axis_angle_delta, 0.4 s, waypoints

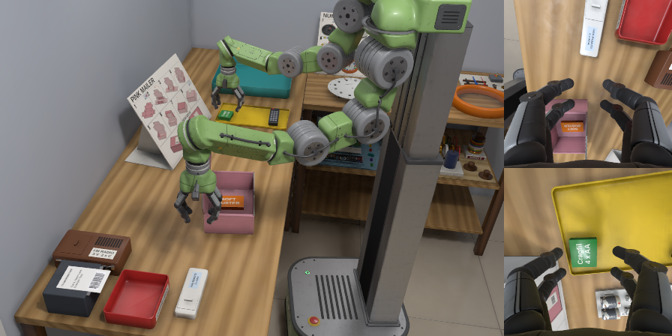R 494 -504 59, 0 0 -100, -97 25 0, 73, tips 18 -45 146, 18 45 146, -18 45 147, -18 -45 147. L 546 351 178, 0 0 -100, 100 -3 0, 42, tips 18 29 147, 18 -29 147, -18 -29 146, -18 28 147. Base. Camera 441 1423 1070, -2 -82 -57, -100 1 3

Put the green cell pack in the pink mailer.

right position: -1.1 0.4 -3.3; rotation: -0.65 -0.68 0.35 0.1; gripper: 7.4; thumb: 0.0 0.0 0.0; index: 0.0 0.0 0.0; middle: 0.0 0.1 0.0; ring: 0.0 0.0 0.0
left position: 0.0 0.0 0.0; gripper: 4.3; thumb: 0.0 0.0 0.0; middle: 0.0 -0.1 0.0; ring: 0.0 0.0 0.0
base: 0.0 0.0 0.0
